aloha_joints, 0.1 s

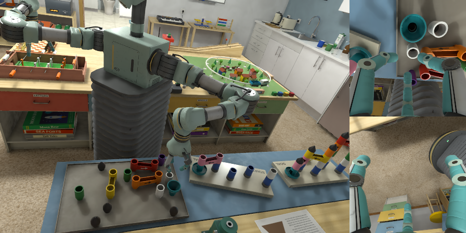R joints 96 25 74 116 36 124 -95, 164 -587 248, 0 0 -100, 0 100 0, 142, tips 0 -82 147, 71 41 147, -71 41 147. L joints 107 93 -116 129 -128 101 -6, 294 445 112, 0 0 -100, 98 -19 0, 44, tips 0 30 146, 26 -15 146, -26 -15 147. Torso joints 329. Base. Camera 906 669 777, -76 -33 -55, -50 85 17
[1.863, 1.624, -2.018, 2.247, -2.228, 1.761, -0.102, 0.31, 0.000, 0.030, 0.146, 0.026, -0.015, 0.146, -0.026, -0.015, 0.147, 1.670, 0.432, 1.297, 2.016, 0.634, 2.163, -1.658, 1.00, 0.000, -0.082, 0.147, 0.071, 0.041, 0.147, -0.071, 0.041, 0.147, 0.329, 0.000, 0.000, 0.000]

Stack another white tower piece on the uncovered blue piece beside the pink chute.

[1.830, 1.575, -2.056, 2.222, -2.210, 1.657, 0.020, 0.31, 0.000, 0.030, 0.147, 0.026, -0.015, 0.147, -0.026, -0.015, 0.147, 1.670, 0.432, 1.297, 2.016, 0.634, 2.163, -1.659, 1.00, 0.000, -0.082, 0.147, 0.071, 0.041, 0.147, -0.071, 0.041, 0.147, 0.329, 0.000, 0.000, 0.000]
